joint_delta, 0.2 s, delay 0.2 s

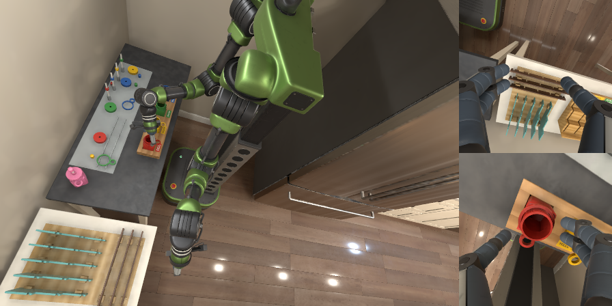R joints -43 6 97 40 -93 106, 351 127 976, 0 1 -100, 53 -85 -1, 67, tips 0 -43 145, 12 42 147, -12 42 147. L joints 81 5 129 -14 -96 -165, 117 632 1150, 0 0 -100, -22 97 0, 70, tips 0 44 146, 12 -43 147, -12 -43 147. Torso joints 788. Base. Camera 213 655 2012, -24 -46 -85, -94 -13 33

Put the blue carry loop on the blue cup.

R512501510504481495501t500500500i500501500m500501500 L500500501500499500501t500500500i500500500m500500500 B500500500
